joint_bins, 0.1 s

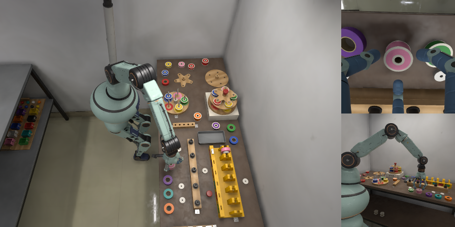R joints 59 43 88 10 46 -127, 270 -488 54, 0 0 -100, 48 88 0, 61, tips 0 -38 146, 34 20 147, -34 19 146. Torso joints 270. Base. Camera 242 -947 1290, 3 54 -84, 100 -5 0

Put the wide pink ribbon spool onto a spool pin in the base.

127 131 128 128 125 128 111 128 128 128 128 128 128 128 128 128 128 128 128 128
